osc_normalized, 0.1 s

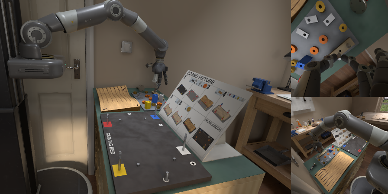R 770 166 89, 4 4 -100, 71 70 6, 9, tips 0 -18 176, 30 109 168, 0 15 178, -30 107 170. Base. Camera 257 -969 407, 34 89 -32, 94 -32 9

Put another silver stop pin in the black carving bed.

[-0.119, -0.095, 0.012, 0.000, 0.000, 0.000, 1.00, 0.000, 0.000, 0.000, 0.000, -0.007, 0.003, 0.000, 0.000, 0.000, 0.000, 0.000, 0.000, 0.000, 0.000, 0.000]
